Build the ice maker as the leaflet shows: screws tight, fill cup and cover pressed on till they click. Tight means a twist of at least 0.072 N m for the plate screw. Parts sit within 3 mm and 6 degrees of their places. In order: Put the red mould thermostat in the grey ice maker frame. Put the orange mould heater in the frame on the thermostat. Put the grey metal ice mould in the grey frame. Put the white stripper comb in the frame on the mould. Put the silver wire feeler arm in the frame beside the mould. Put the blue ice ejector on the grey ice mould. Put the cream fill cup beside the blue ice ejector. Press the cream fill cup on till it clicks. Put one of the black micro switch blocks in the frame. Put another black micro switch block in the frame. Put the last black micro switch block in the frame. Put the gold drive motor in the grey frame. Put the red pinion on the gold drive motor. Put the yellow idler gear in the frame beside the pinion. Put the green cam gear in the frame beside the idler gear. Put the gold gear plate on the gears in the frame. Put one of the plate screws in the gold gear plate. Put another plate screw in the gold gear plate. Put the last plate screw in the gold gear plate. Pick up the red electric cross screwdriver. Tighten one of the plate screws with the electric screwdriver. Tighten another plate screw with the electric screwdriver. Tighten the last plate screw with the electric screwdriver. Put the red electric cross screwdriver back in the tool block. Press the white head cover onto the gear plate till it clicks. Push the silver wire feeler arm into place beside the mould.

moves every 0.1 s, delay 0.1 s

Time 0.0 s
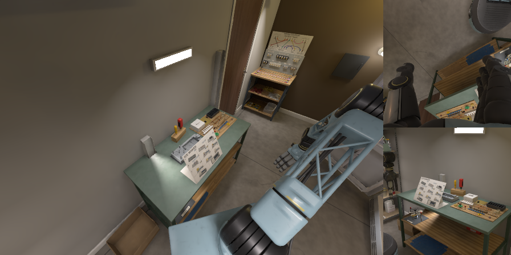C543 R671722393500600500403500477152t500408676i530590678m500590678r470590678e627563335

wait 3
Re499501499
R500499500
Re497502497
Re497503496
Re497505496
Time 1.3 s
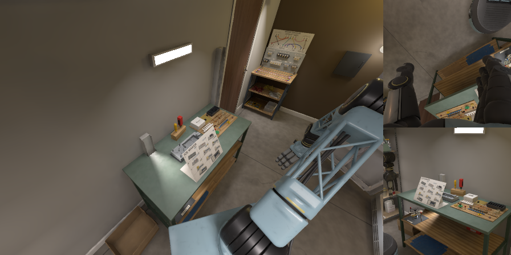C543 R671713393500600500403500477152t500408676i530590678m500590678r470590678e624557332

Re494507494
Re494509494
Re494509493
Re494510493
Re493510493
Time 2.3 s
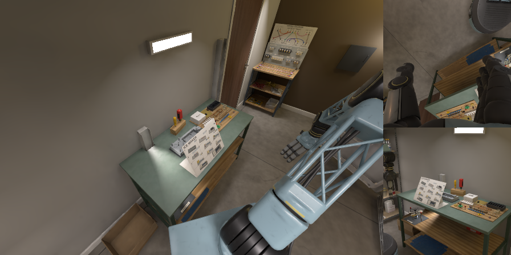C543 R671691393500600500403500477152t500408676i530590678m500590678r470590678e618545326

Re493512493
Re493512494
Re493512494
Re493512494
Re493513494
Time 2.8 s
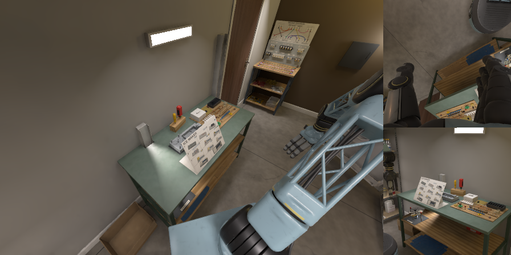C543 R671679393500600500403500477152t500408676i530590678m500590678r470590678e613540321

Re493513494
Re493513494
Re493513494
Re493514494
Re493515494
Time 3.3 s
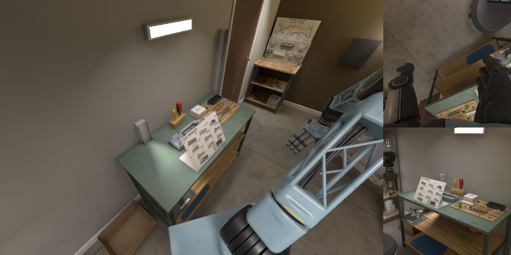C543 R671669393500600500403500477152t500408676i530590678m500590678r470590678e610535319

Re493515494
Re493515494
R500500500e493515495
Re494514496
Re495511496
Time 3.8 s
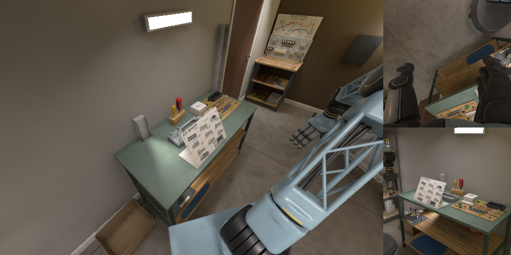C543 R671658393500600500403500477152t500408676i530590678m500590678r470590678e607531316

Re496509497
R500501499e497509497
Re497508498
Re498507498
hold
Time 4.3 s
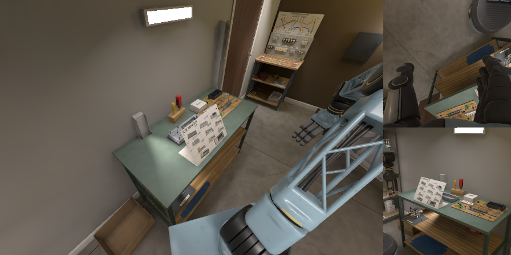C543 R671651393500600500403500477152t500408676i530590678m500590678r470590678e604530314

Re499504499
hold
hold
hold
hold
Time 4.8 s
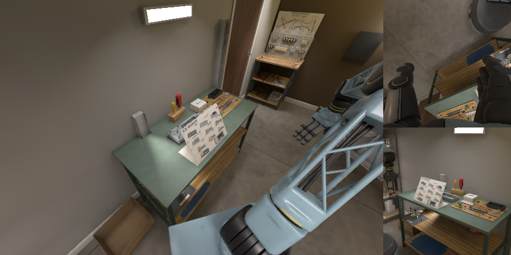C543 R671650393500600500403500477152t500408676i530590678m500590678r470590678e604529314

hold
B500500498
B500500492
B500500484
B500500476
B500500469
R500500499 B500500462
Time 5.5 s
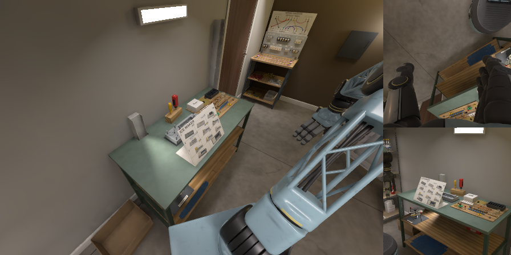C543 R671650393500600500403500477152t500408676i530590678m500590678r470590678e604529314

R501500499 B500500455
B500500448
B500500442
B500500436
R500500499 B500500432
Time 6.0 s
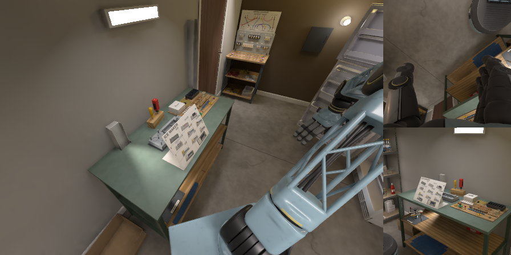C543 R672650393500600500403500477152t500408676i530590678m500590678r470590678e604529314

B500500427
B500500423
B500500420
B500500418
B500500416
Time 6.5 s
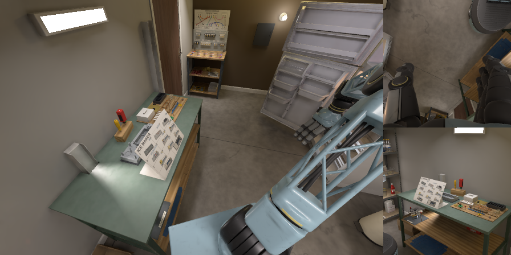C543 R672650392500600500403500477152t500408676i530590678m500590678r470590678e606529312

R500500499 B500500415
B500500415
B500500415
B500500416
B500500418
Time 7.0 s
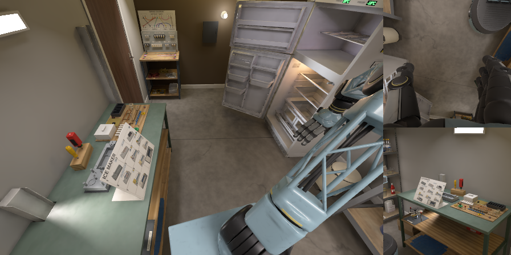C543 R672650392500600500403500477152t500408676i530590678m500590678r470590678e604529314

B500500421
B500500424
B500500428
B500500433
R499500501 B500500438
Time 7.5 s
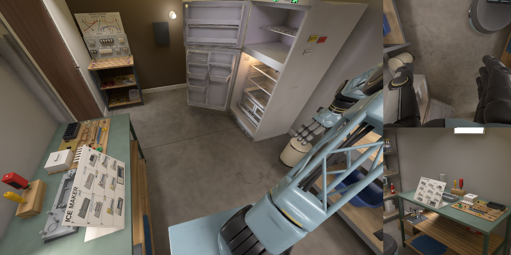C543 R672650392499600500403499477152t500408676i530590678m500590678r470590678e604529314

B500500444
B500500450
B500500456
B500500463
R499499501 B500500470
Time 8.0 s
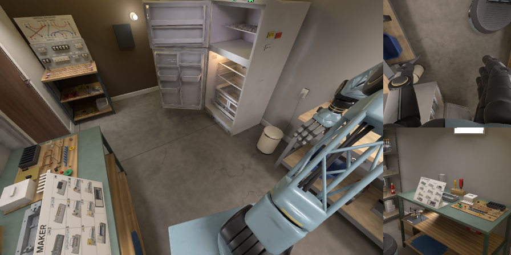C543 R672650393499600500403500477152t500408676i530590678m500590678r470590678e604529314

B500500478
B500500486
R499500500
B502500500
B507500503
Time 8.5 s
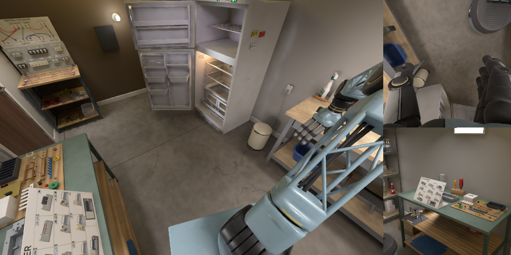C543 R671650393499600500403500477152t500408676i530590678m500590678r470590678e604529314

R499500501 B512500506
B518500510
B523500513
B529500515
B534501517
